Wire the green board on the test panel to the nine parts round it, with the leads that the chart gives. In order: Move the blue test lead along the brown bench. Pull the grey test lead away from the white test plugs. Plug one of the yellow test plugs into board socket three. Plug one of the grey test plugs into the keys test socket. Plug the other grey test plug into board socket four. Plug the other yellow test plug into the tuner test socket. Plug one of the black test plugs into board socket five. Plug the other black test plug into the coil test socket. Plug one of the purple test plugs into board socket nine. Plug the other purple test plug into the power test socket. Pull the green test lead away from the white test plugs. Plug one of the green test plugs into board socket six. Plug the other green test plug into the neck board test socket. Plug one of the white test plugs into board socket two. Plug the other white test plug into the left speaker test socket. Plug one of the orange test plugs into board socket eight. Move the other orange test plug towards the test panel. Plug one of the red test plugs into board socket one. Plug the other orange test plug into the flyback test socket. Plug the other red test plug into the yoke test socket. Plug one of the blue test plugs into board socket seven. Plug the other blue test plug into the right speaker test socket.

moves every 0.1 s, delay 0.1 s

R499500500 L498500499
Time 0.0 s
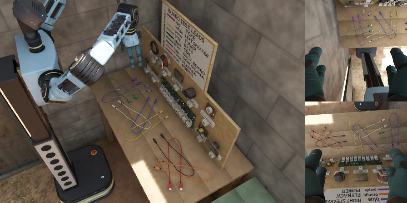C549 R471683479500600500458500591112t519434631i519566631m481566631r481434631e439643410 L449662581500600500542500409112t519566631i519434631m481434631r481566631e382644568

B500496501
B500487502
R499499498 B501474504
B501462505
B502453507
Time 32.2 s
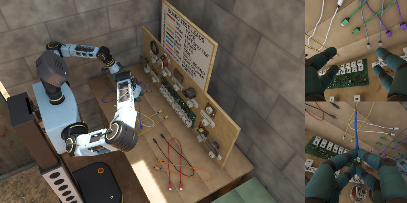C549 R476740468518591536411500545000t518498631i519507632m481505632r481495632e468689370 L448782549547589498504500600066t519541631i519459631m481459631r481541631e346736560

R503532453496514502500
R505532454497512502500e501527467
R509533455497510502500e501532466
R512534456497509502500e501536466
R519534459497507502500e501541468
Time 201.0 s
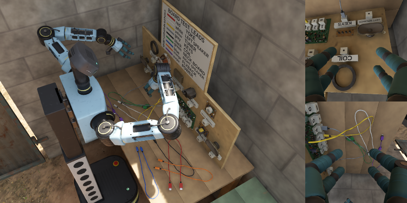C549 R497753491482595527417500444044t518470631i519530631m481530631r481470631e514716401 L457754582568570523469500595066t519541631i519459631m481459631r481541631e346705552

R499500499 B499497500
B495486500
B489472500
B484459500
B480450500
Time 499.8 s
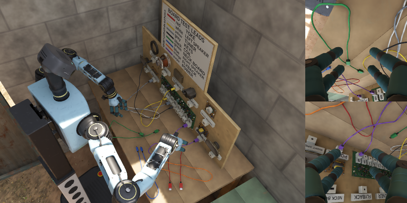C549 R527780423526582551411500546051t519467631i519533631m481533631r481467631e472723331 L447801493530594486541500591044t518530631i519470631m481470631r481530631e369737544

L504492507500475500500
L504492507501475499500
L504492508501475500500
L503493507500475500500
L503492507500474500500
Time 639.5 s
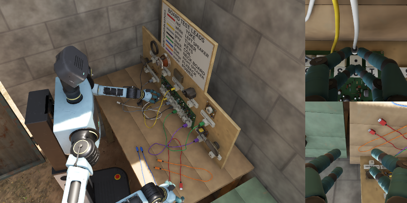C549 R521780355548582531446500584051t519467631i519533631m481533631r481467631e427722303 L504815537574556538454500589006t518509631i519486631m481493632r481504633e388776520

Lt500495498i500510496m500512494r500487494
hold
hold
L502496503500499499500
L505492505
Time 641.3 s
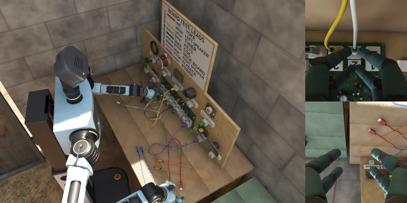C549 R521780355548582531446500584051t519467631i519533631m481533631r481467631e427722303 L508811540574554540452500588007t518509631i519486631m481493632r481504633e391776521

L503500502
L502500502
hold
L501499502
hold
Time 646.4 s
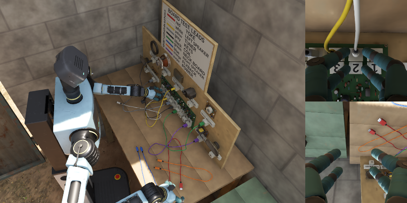C549 R521780355548582531446500584051t519467631i519533631m481533631r481467631e427722303 L510812540574554540453500588019t519517631i519482631m481482631r481517631e393776521

Lt500495500i500505500m500505500r500494500
Lt500494500i500505500m500505500r500494500
Lt500499500i500503500m500505500r500494500
Li500500499m500505500r500494500
Lt500500499i500500499m500506500r500495500
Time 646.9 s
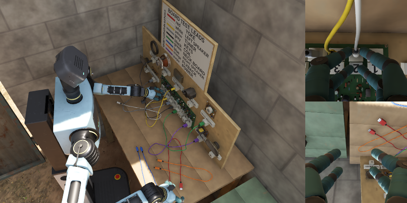C549 R521780355548582531446500584051t519467631i519533631m481533631r481467631e427722303 L510812540574554540453500588010t519513632i519487632m481489631r481509632e393776521

Lm500505500
Lt500487495i500518493m500515493r500484492
Lt500477489i500532482m500528480r500470479
L498499500t500471482i500541470m500537468r500462467
L498498501t500472483i500540471m500536470r500463468
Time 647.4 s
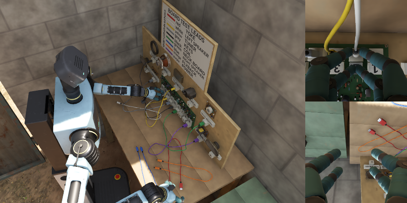C549 R521780355548582531446500584051t519467631i519533631m481533631r481467631e427722303 L510812540574554540453500588007t519511631i519488631m481494631r481505631e393776521

L499497501
L500497502i500540470r500464469
L502497503t500474484
L505498505
L507499506
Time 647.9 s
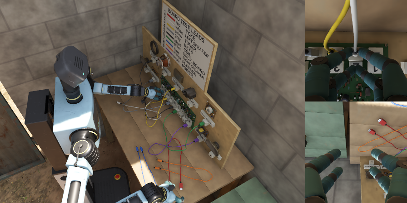C549 R521780354548582531446500584051t519467631i519533631m481533631r481467631e427722303 L510812540574554540453500588006t519510630i519488631m481495630r481504631e393776521

L509499507
L510500508
L510500509
L509501507
L507499504
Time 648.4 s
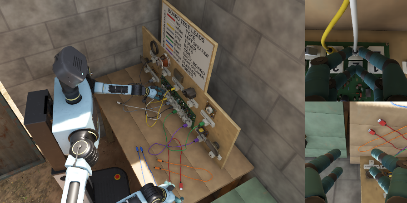C549 R520780354548582531446500584051t519467631i519533631m481533631r481467631e427722303 L512812541574555539453500588006t519510630i519488631m481495630r481504631e395776522

L504499502
L501499501
L498500500
L497500499
L497499499
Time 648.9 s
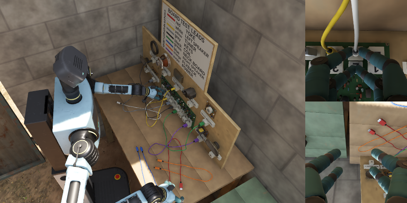C549 R520780355548582531446500584051t519467631i519533631m481533631r481467631e427722303 L512812541574555539453500588006t519510630i519488631m481495630r481504631e395776522

L497499499
hold
L498499499500500500500
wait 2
Lt500479489i500532481m500529480r500471479
Lt500493497i500512495m500511495r500489494
Lt500501500i500499500m500499500r500501500
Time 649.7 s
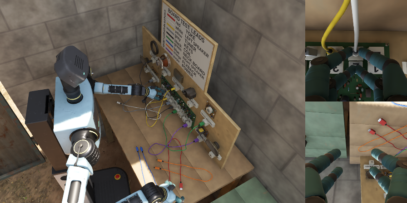C549 R521780355548582531446500584051t519467631i519533631m481533631r481467631e427722303 L512812541574554540453500588006t519510630i519488631m481495630r481504631e394776522

Lt500503500i500497500m500497500r500503500
Lt500504500i500495500m500495500r500504500
Lt500517500i500483499m500482500r500520500
Lt500520500i500483500m500479500r500522500
L499500500t500513500i500488500r500519500
Lt500504500
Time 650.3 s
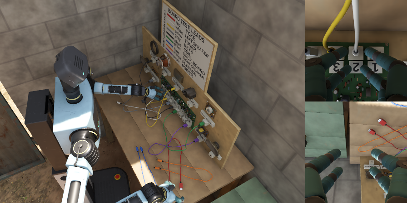C549 R521780355548582531446500584051t519467631i519533631m481533631r481467631e427722303 L511812541574554540453500588028t519522631i519478631m481484631r481515632e394776522

hold
Li500496500m500498500
hold
L498499499i500495500
L495498498
L491495496i500495501
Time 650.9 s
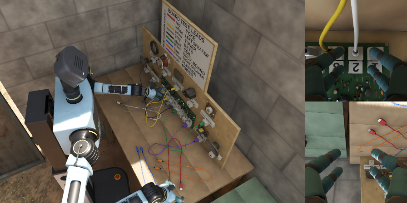C549 R521780355548582531446500584051t519467631i519533631m481533631r481467631e427722303 L511812541574554540453500588042t519530631i519472631m481470631r481530631e394776522

L484491492i500495501
L477485489500499500500
L470477486500497501500i500499500
L468471486499495501500i500502500
L475475489499495501500
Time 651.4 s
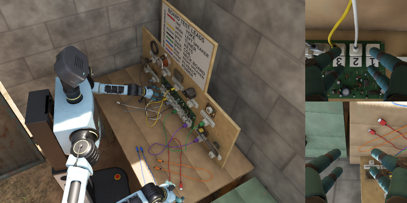C549 R521780355548582531446500584051t519467631i519533631m481533631r481467631e427722303 L505808538574554540452500588047t519530631i519467631m481470631r481530631e388775522

hold
L493493498
hold
hold
hold
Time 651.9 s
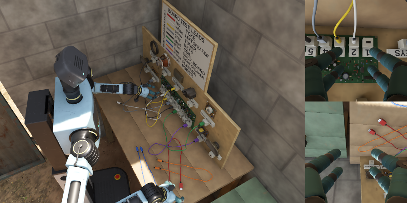C549 R521780355548582531446500584051t519467631i519533631m481533631r481467631e427722303 L499801535571555543449500586045t519530631i519469631m481470631r481530631e384774521

hold
Le504489519
L500500499e509474539
Le515461554
Le521453557
Le524450553
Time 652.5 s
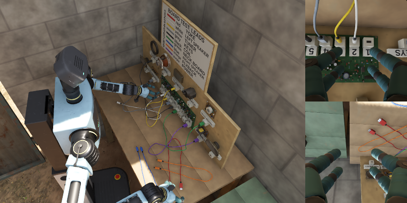C549 R521780354548582531446500584051t519467631i519533631m481533631r481467631e427722303 L499801534571555543448500586045t519530631i519469631m481470631r481530631e386768530

Le526451545
Le527453537
Le526457529
Le524462523
Le522466518
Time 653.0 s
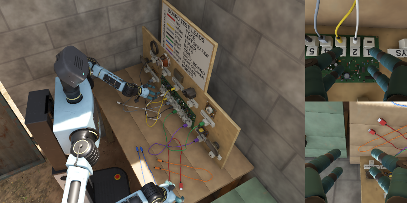C549 R521780355548582531446500584051t519467631i519533631m481533631r481467631e427722303 L499801534572555543448500586045t519530631i519469631m481470631r481530631e396750547

Le520471514
Le518474511
Le516478508
L498500501e516480506
Le515481505
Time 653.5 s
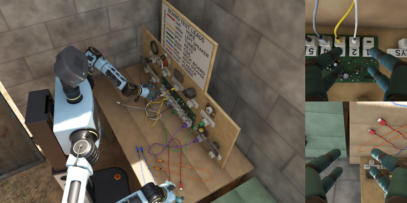C549 R521780355548582531446500584051t519467631i519533631m481533631r481467631e427723303 L499801535572555543448500586045t519530631i519469631m481470631r481530631e404739552

Le517481504
Le516481504
Le515482503
hold
hold
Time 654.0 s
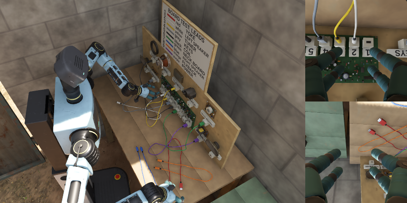C549 R521780355548582531446500584051t519467631i519533631m481533631r481467631e427723303 L499802535572555543448500586045t519530631i519469631m481470631r481530631e410732554

hold
hold
hold
hold
L497496500500498501500
L494491499500495501500
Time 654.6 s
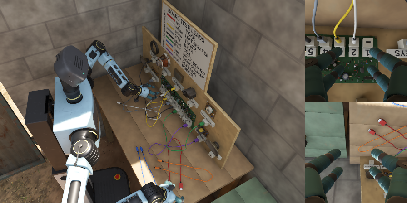C549 R521780355548582531446500584051t519467631i519533631m481533631r481467631e427722303 L499802535571555543448500586045t519530631i519469631m481470631r481530631e411730554

L489482498499491502500
L484474496498487503500
L478465495497482504500
L475459494496479504500
L478456495495477505500e510489500
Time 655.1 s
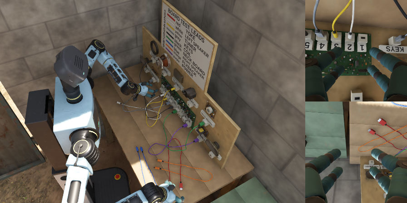C549 R521780355548582531446500584051t519467631i519533631m481533631r481467631e427722303 L495795534564558550438500579045t519530631i519469631m481470631r481530631e410729554

L482457496495476505500
L484463497495475505500
L483471497495475505500
L478481497495475504500
L474490498494475504500
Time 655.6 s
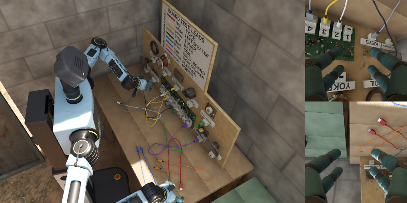C549 R521780355548582531446500584051t519467631i519533631m481533631r481467631e427722303 L487780533542566562417501556044t519530631i519469631m481470631r481530631e415725554

L473498499494474503500
L473502500494474503500
L477504501494474502500
L480505501493475502500
L482505502493475501500
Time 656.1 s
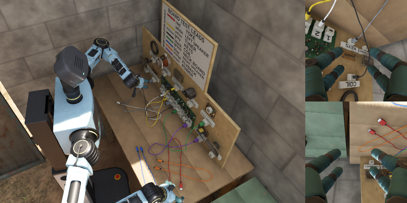C549 R521780355548582531446500584051t519467631i519533631m481533631r481467631e427722303 L477778532518572567403500525044t519530631i519469631m481470631r481530631e419726553

L482506502493475501500
L483507502493475500500
L483510501493476500500
L483513501493476499500
L483516502493475499500
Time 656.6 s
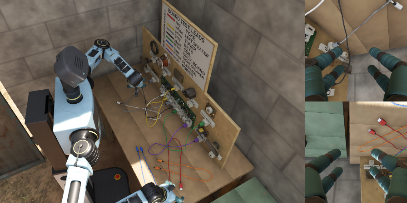C549 R521780355548582531446500584051t519467631i519533631m481533631r481467631e427722303 L470781533497578562400500495044t519530631i519469631m481470631r481530631e419727553

L482518502493475498500
L482519502493475498500
L482519501493476497500
L482519501494476497500
L482519500494476496500
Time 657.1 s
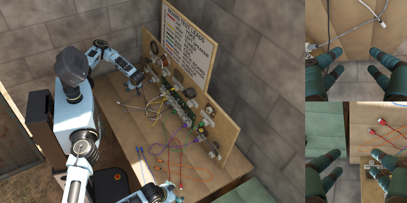C549 R521780355548582531446500584051t519467631i519533631m481533631r481467631e427722303 L463788533479584549408500460044t519530631i519469631m481470631r481530631e416728554

L482519501494475496500
L482520500494476496500
L482520500494475495500
L482520500495476495500
L482519500495476494500
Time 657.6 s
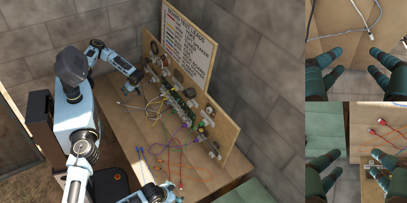C549 R521780355548582531446500584051t519467631i519533631m481533631r481467631e427722303 L456796533469589534426500432044t519530631i519469631m481470631r481530631e411728554

L482519499495476494500
L482519499496476494500
L483518499496477494500
L485516499497480495500
L488512499498485496500
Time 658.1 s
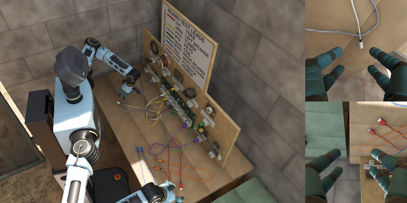C549 R521780355548582531446500584051t519467631i519533631m481533631r481467631e427722303 L449804532468593518452500412044t519530631i519469631m481470631r481530631e403726555

L491508499499489497500
hold
L497502500
hold
hold
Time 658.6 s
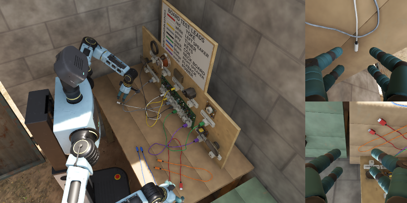C549 R521780355548582531446500584051t519467631i519533631m481533631r481467631e427722303 L446807532469594512466500406044t519530631i519469631m481470631r481530631e400725555

hold
L498501500500500502500t500489500i500512500m500511500r500489500
L497503500501500504500t500493498i500512497m500511498r500489497
L496506501503501509500t500497500i500504500m500503500r500496500
L494509502505501513500t500496500i500504500m500504500r500496500e523511499
L492513503506502518500t500491498i500514496m500513496r500486496e530517497
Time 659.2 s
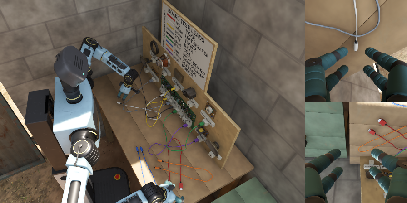C549 R521780355548582531446500584051t519467631i519533631m481533631r481467631e427722303 L446808532466593512466500406028t519523630i519479630m481478630r481521630e401726555

L490515503508502521500t500497500i500503500m500503500r500497500
L490517503509502523500t500493498i500512496m500511497r500488496
L489518503509502524500t500486495i500521490m500521491r500479490
L489519503509502524500t500499500i500503500m500503500r500498500
L489519503509502523500t500506503i500489504m500490504r500511504
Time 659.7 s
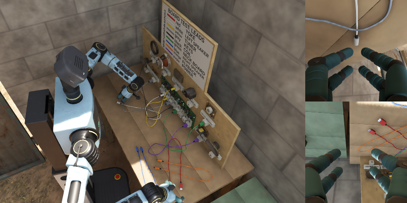C549 R521780355548582531446500584051t519467631i519533631m481533631r481467631e427722303 L442814534442579522464500407005t519513628i519492627m481490627r481508627e414734553

L490519502509501521500
L491519502508501518500t500505502m500491503
L492518502506501513500
L493516502504501508500
L495512501502501504500
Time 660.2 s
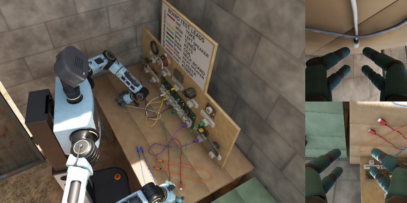C549 R521780355548582531446500584051t519467631i519533631m481533631r481467631e427723303 L438821535423557530463500407021t519519631i519481631m481482631r481518631e426744546

L497509501
hold
hold
L499501500
hold
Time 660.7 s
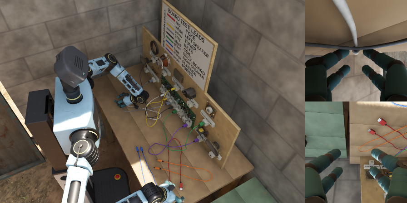C549 R521780355548582531446500584051t519467631i519533631m481533631r481467631e427722303 L437824535421553532462500407022t519519631i519481631m481481631r481519631e427747544

hold
L499502500t500495500i500505500m500505500r500495500
L499504500
Lt500495500m500505500
Lt500495500i500506500m500505500r500495500
Lt500495500m500505500r500495500
Lt500495500i500507499m500505500
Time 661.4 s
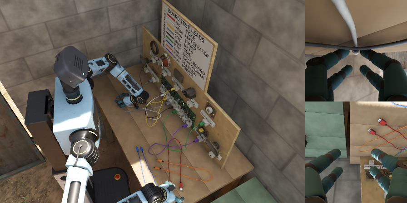C549 R521780354548582531446500584051t519467631i519533631m481533631r481467631e427722303 L437824535421553532462501407017t518514631i519481632m481486631r481514631e427747544

Lt500495500i500507499m500505500r500495500
Lt500494500i500508499m500505500r500495500
Lm500505500r500495500
Lt500498500i500504499m500501500r500499500
Lt500496497i500509496m500505497r500495497
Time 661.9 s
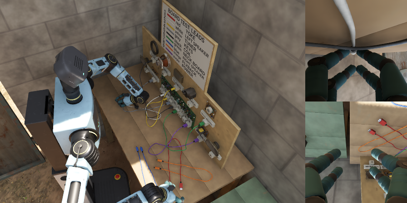C549 R521780354548582531446500584051t519467631i519533631m481533631r481467631e427722303 L437824535422553533462501407010t518507632i519482632m481493631r481507631e428747544

L498504501t500494496i500512495m500508495r500493496
Li500512496m500508496
Lt500495498i500513496m500508497r500493497
L499502500
L499500500
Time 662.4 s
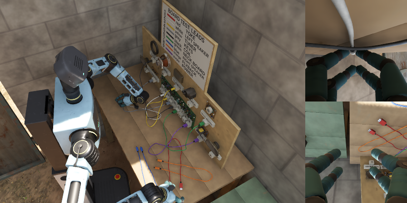C549 R521780354548582531446500584051t519467631i519533631m481533631r481467631e427722303 L437824535422553533462501407008t518506630i519482631m481494630r481506630e427747544

L498498500
L498495500
L498491500
L499487500t500496499i500509498m500505498r500495498e500489505
L499485500i500508498m500504498r500496499e501487505
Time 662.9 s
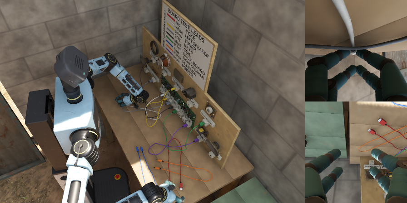C549 R521780355548582531446500584051t519467631i519533631m481533631r481467631e427723303 L437823536422553532462500407008t518507631i519483631m481495631r481507630e427746545

L499484500e502487505
L499486500e501489504
L500490500e502491503
L499494500
hold
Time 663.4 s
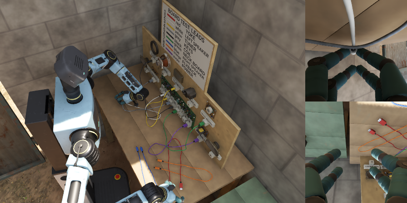C549 R521780355548582531446500584051t519467631i519533631m481533631r481467631e427722303 L437818535422553532462500408008t518507631i519483632m481494631r481507631e427742547

hold
hold
hold
L499497501500501500500t501494497i500511497m500507497r500493497
L500494503500502500500t501493497i500512496m500508496r500492496e503494501
L501491506500506500500e503489503
